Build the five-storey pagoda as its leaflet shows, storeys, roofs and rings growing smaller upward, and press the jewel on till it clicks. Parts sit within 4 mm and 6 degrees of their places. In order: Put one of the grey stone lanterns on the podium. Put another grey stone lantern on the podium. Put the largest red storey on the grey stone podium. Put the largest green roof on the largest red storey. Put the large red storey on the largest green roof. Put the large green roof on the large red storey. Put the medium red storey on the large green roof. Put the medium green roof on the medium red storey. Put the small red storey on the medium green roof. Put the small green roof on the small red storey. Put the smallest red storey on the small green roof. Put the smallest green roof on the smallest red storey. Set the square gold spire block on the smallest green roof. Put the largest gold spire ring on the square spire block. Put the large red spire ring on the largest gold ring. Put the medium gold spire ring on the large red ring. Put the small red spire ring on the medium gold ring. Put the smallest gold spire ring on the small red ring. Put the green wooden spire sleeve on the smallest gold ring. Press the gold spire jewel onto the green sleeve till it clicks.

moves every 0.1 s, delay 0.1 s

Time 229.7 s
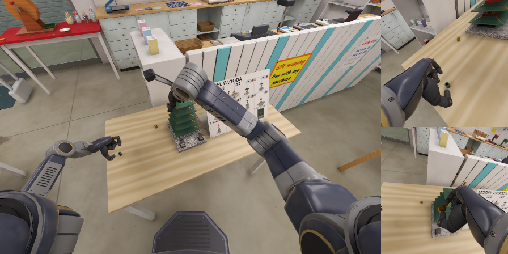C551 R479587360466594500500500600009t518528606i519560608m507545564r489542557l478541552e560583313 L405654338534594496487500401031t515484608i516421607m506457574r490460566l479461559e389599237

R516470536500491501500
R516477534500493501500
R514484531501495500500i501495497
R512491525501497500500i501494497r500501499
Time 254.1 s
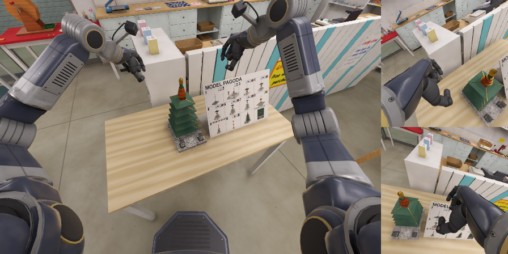C551 R530563382467594496487500599030t516516607i516579607m507543574r490540566l479539560e583568311 L449572380535594504513500401028t516483607i516423608m507456574r490460566l479461559e390558295

L489499499e498500498
L494500499500500501500
hold
hold
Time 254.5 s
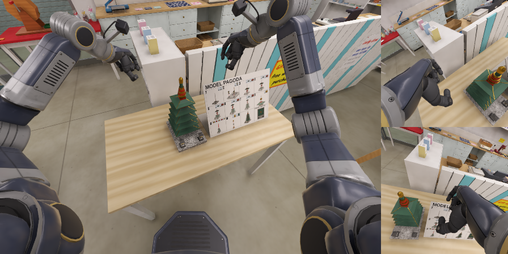C551 R530562382467594496487500599030t516516607i516579607m507543574r490540566l479539560e583568311 L445572380534594504513500401028t516483607i516423608m507456574r490460566l479461559e388558294

hold
hold
hold
L501500498
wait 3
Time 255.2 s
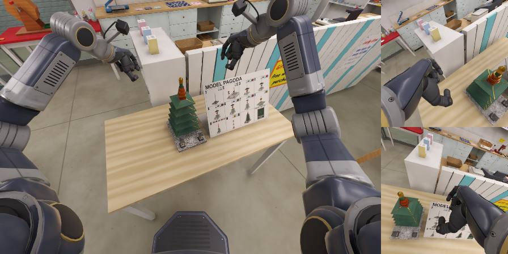C551 R530562382467594496487500599030t516516607i516579607m507543574r490540566l479539560e582568311 L445572380534594504513500401028t516483607i516423608m507456574r490460566l479461559e388558294

hold
hold
hold
hold
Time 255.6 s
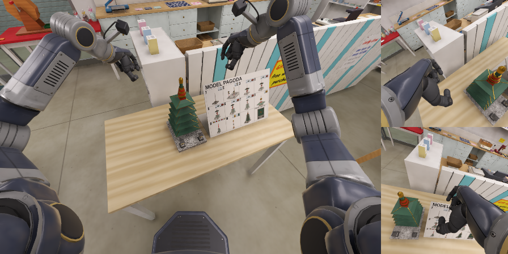C551 R530562382467594496487500599030t516516607i516579607m507543574r490540566l479539560e582568311 L445572380534594504513500401028t516483607i516423608m507456574r490460566l479461559e388558294

hold
hold
hold
hold
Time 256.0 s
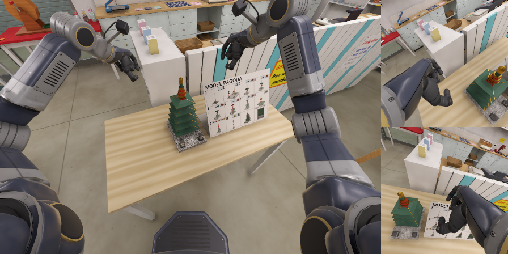C551 R530562382467594496487500599030t516516607i516579607m507543574r490540566l479539560e582568311 L445572380534594504513500401028t516483607i516423608m507456574r490460566l479461559e388558294

done
